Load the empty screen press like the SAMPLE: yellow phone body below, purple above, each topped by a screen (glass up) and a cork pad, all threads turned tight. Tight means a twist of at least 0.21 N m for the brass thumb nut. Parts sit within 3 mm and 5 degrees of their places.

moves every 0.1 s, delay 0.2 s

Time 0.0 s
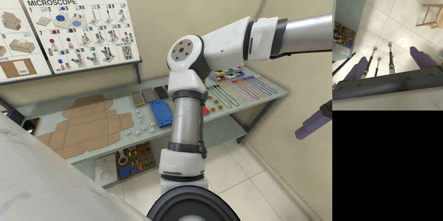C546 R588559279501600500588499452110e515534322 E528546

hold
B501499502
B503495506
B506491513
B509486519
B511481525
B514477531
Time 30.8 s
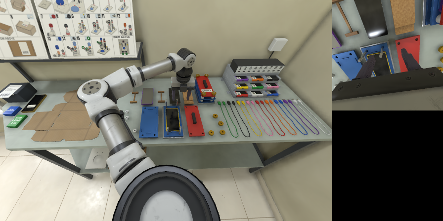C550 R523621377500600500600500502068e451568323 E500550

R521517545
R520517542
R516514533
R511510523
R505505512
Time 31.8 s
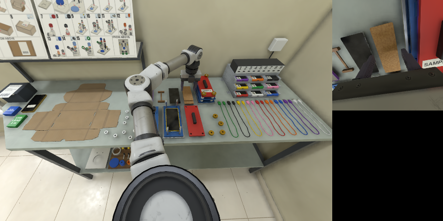C550 R536630402500600500600500502068e476573334 E500550

R500519500501500500500
R500514500
R500507500
hold
hold
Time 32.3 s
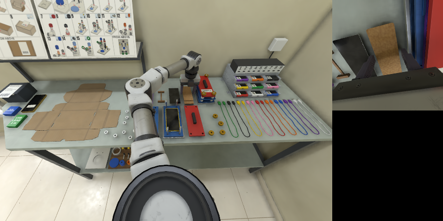C550 R536638402500600501600500503068e476577334 E500550

R500500500500500500484
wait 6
R500500500500500500492
hold
hold
R500489500
R499477499
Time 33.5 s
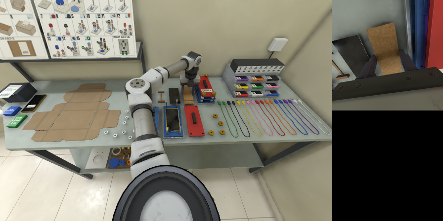C550 R536638402500600501600500503057e476577334 E500550

R495467491
R491464482
R486469470e469488488
R482476461
R480480457
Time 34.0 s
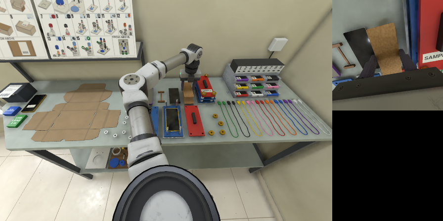C550 R533624397500600502600499502057e467569331 E500550

R480480456
R480481456
R479482456
R479483456
R480489456
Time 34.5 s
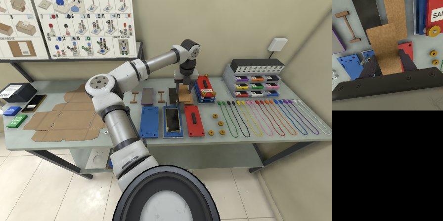C550 R522613374500600502600500502057e447564319 E500550

R483508462
R486528469
R490540477
R493542483
R495534488
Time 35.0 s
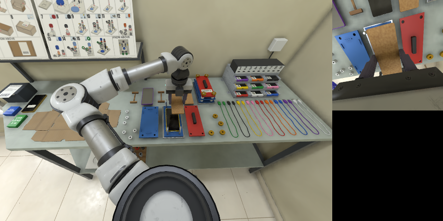C550 R513617354500600501600500503057e434568308 E500550

R497523492
R498512496
hold
hold
hold
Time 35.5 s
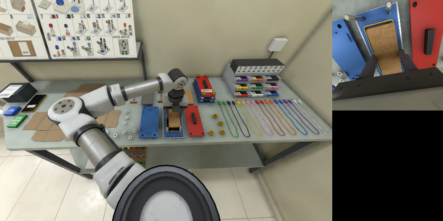C550 R511631349500600501600500503057e431573305 E500550

R497506500
R494511500
R496511500
R499508500
hold
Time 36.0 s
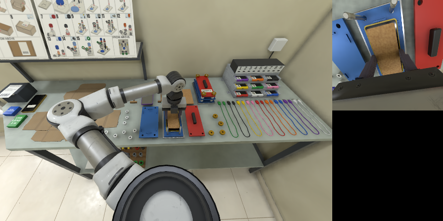C550 R509634349500600501600500503057e430575304 E500550

R500502500
hold
hold
R500501500500500500510
R500501500500500500508
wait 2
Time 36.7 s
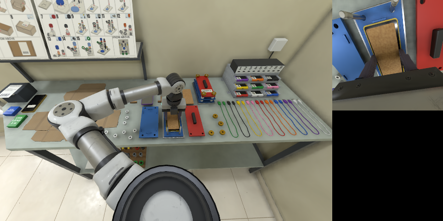C550 R509635349500600501600500503061e430576304 E500550

R499494500
R497483499500499500500
R490482497500494500467
R480491493500487500500
R473499491500483500500e483502476
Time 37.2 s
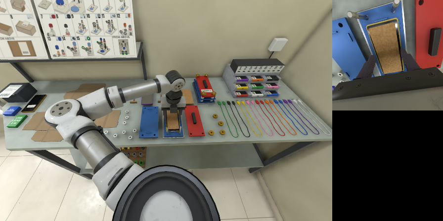C550 R507630348500600501600500506051e429573303 E500550

R470501491500482500500e482504473
R470502490499482500500
R470502490499482500500
R470502490500481500500
R470502490500481500500
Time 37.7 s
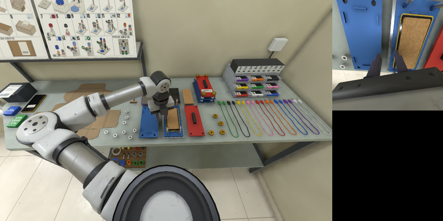C550 R491630343500600501592500538032e420574288 E500550

R470503490500482500500
R471503490499482500500
R470502490499482500500
R470502490500481500500
R471502490500482500500
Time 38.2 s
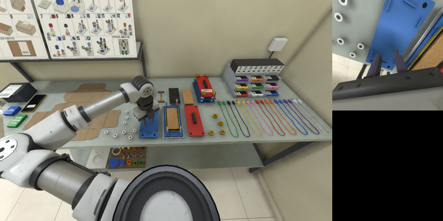C550 R475631338500600500573500568032e413574272 E500550

R472502491499483500500
R475502492499485500500
R481502494500488501500e497505483
R489501496500493501500e499503491
hold
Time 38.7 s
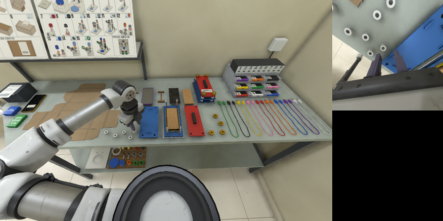C550 R461633333500600500550500587032e411575259 E500550

R499500500
hold
R500500500
R500505500
R499515500
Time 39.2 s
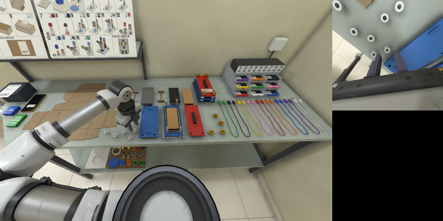C550 R460632333500600500548500588032e410574258 E500550

R498521500
R499519500
R500513501
hold
hold
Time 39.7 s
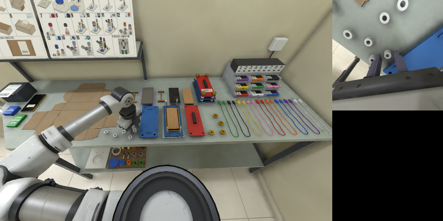C550 R459640333500600500548500588032e410578258 E500550

R500500500501500500477
hold
hold
hold
hold
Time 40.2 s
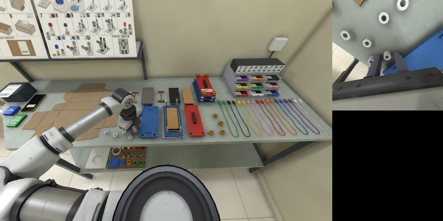C550 R459641333500600501548500588028e410578257 E500550

hold
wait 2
R502488499500501500500
R505477499500504500500
R517475497500512500500
R530479496500521500500
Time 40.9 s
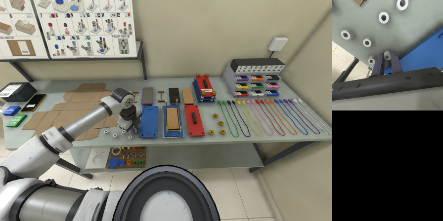C550 R460637333500600501549499587017e410576257 E500550

R536482495500526500500
R537483494500527499500
R537482494500526499500
R537482494500526500500e507496528
R537483494500527500500e509496530
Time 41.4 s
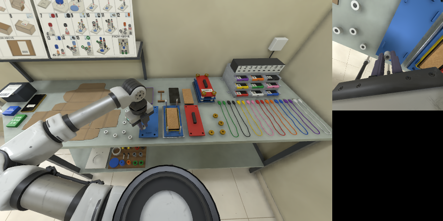C550 R477626330500600501580499559017e413570268 E500550

R537484494500526500500
R535484495500525500500
R532486495500523499500
R523495496500516499500
R513503498500509500500
